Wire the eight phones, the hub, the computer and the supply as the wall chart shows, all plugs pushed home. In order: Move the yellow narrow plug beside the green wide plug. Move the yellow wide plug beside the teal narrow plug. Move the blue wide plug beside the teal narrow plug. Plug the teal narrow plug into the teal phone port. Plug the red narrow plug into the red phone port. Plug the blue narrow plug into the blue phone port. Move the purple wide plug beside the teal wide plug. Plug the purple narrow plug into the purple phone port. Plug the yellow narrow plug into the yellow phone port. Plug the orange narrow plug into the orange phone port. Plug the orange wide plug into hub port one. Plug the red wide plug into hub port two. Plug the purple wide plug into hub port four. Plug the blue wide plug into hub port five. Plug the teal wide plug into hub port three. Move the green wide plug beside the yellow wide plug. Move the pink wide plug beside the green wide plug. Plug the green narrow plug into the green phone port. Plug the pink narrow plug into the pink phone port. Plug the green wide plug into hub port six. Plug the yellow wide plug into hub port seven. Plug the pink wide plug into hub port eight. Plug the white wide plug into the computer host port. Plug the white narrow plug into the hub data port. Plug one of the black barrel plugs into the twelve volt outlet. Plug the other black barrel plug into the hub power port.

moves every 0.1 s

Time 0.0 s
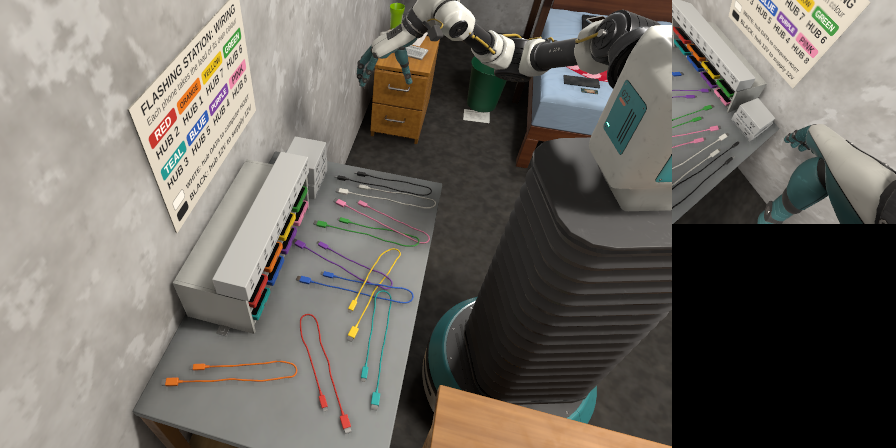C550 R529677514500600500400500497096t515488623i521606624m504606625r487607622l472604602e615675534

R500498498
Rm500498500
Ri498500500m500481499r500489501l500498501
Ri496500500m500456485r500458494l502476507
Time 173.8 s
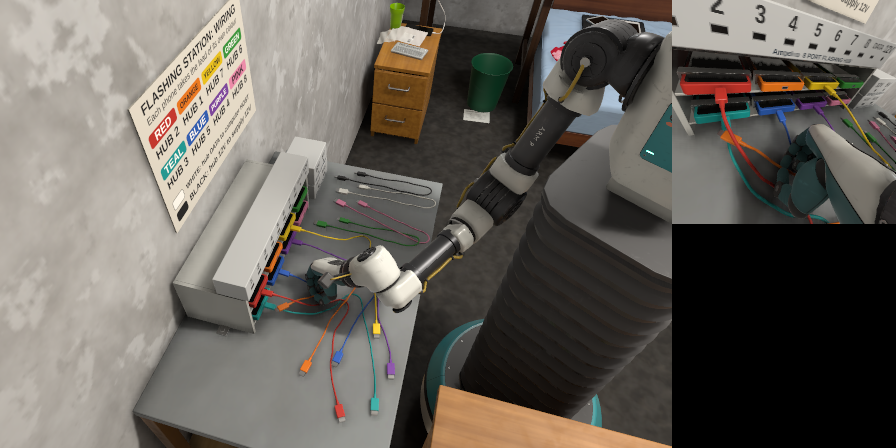C550 R486743397469593480447500585000t518538607i519551609m507543575r490540566l479539559e583690426

Rt500506497i501495496m500500499
Rt502513492i503488491m500500497r500500497l500500498
Rt503519486i504482485
Rt503519487i504482486m500500497r500500497l501500497
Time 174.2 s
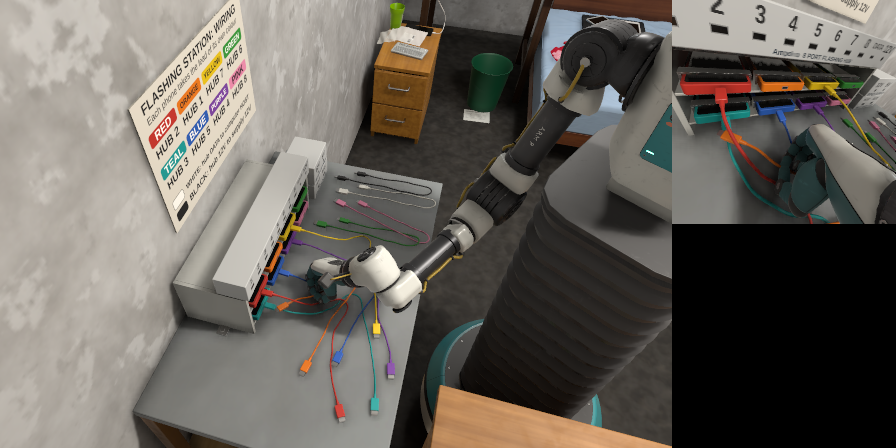C550 R486743397469593480447500585000t518541605i520549606m507543572r490540563l479539557e583690426

Rm500500497r500500497
Rm500500497r500500497l501501498
Rt503518488m500500497r500500497l500500498
Rm500500497r500500497l500500498
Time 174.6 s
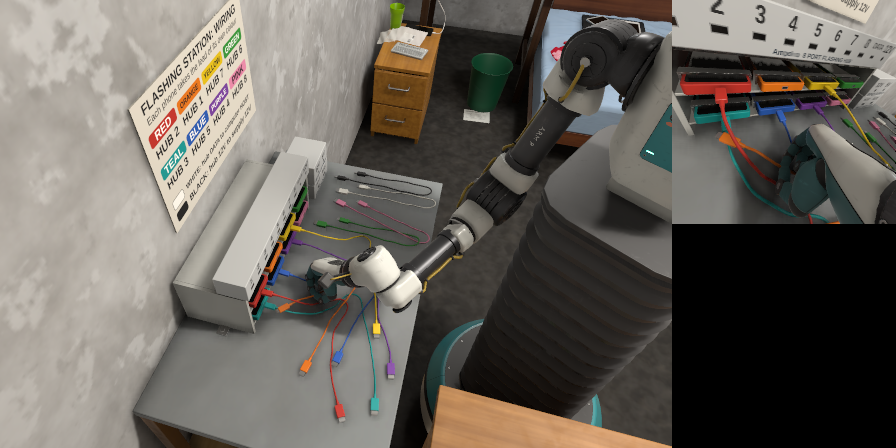C550 R486743397469593480447500585000t517541605i520549607m507543568r490540560l479540555e583690426

Rm500500497l500500498
Rm500500497r500501498l500501498
Rm500500497l500501498
Rm500501498r499501498
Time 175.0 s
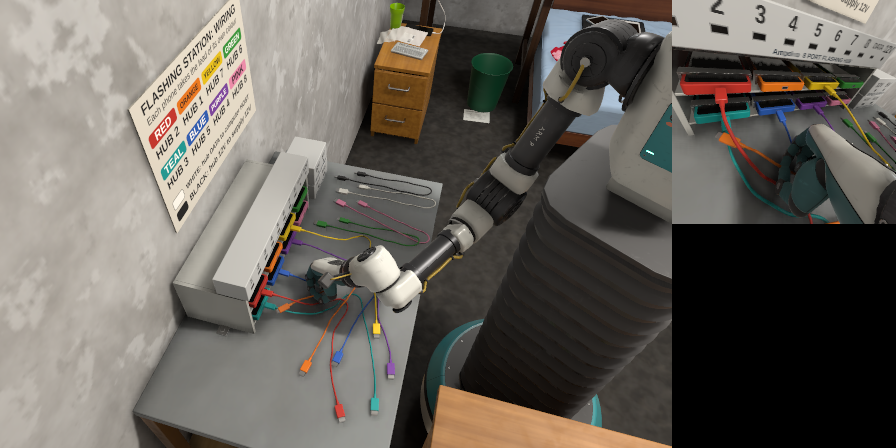C550 R486743397469593480447500585000t517541605i520549607m507543564r491541558l479541552e583690426

Rr499501499l500501499
Rm500501499l500501499
Rr500502499
hold
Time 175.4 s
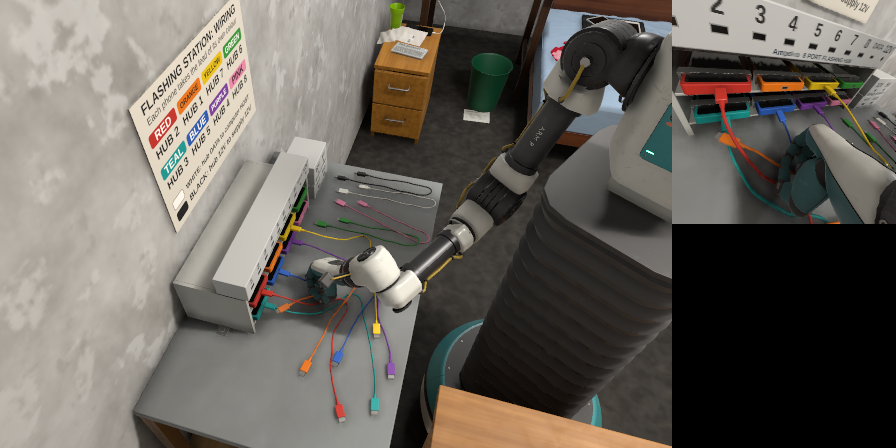C550 R486743397469593480447500585000t517541605i520549607m507545563r490542556l478542551e583690426

hold
R501495500
R502489500500501500500
R506486502500507501500
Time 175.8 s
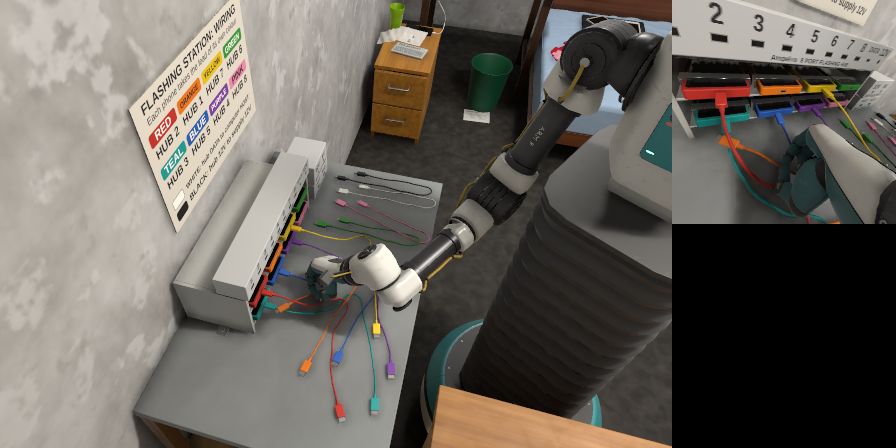C550 R486740397468593480448500585000t517541605i520549607m507545563r490543556l478542551e584690426

R511487505500514500500
R518483507500515500500
R522476509500511500500
R524472510500502500500
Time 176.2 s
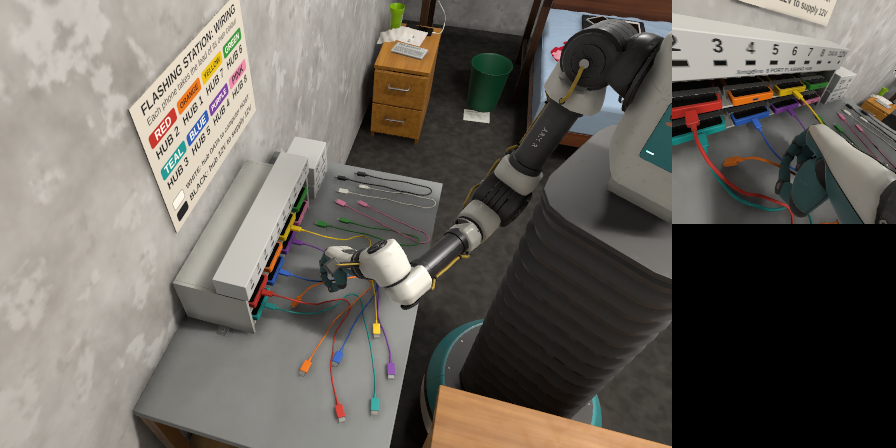C550 R492734400465593486463500593000t517541605i520549607m507545563r490543556l478542551e587691426

R523469510500494500500
R523468510501487500500
R523469508501483500500
R522476506500481500500
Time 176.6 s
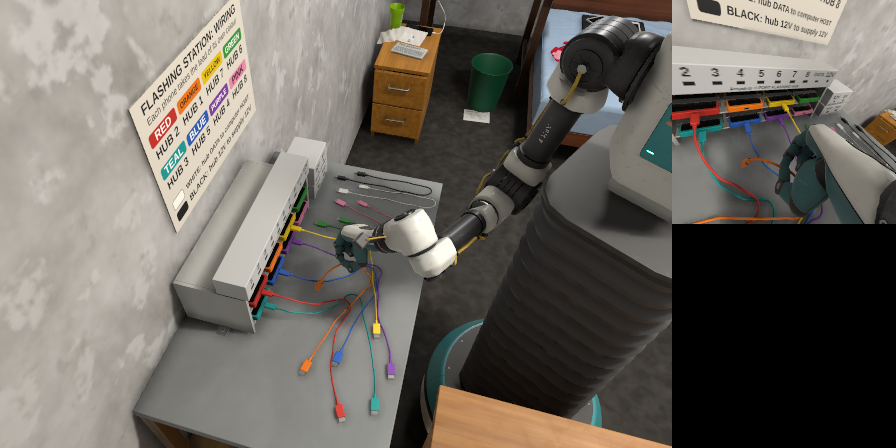C550 R503720404468593480446500584000t517541605i520549607m507545563r490543556l478542551e595693436

R520484504500479500500
R519491503500478500500
R517495502500479500500
R516498501500479500500
